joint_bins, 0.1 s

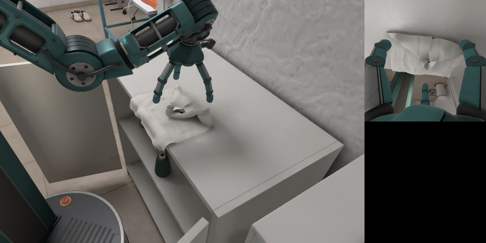R joints -36 33 80 39 -107 117, 416 316 863, -7 -10 -99, 43 -90 6, 148, tips 0 -84 152, 73 42 152, -73 42 152. Torso joints 657. Camera 570 -262 1287, -19 72 -67, 97 26 1

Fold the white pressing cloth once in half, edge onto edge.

128 126 126 126 133 130 255 128 128 128 128 128 128 128 128 128 128
